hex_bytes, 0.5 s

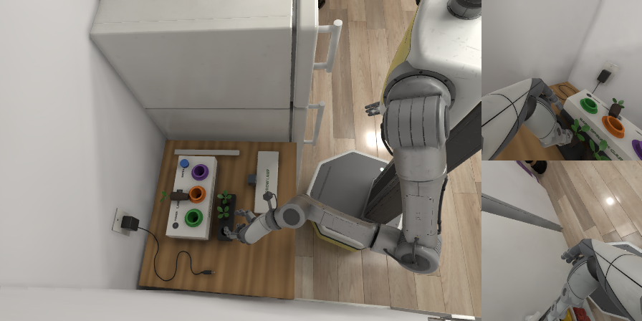R 404 1243 732, -95 29 -13, 17 81 56, 104, tips 9 -10 133, 25 112 135, 7 113 135, -11 113 131. L -160 1043 222, -66 60 44, 54 -2 84, 29, tips 13 -19 134, 16 -82 135, 7 -47 80, -11 -43 71. Base. Camera 2046, -12 92 39, 99 13 0

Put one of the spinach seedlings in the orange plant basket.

80380180480080080000080080080080080080080080080080080080077D84B88C7B87F1845B8D800800800800800800800800800800800800800800800
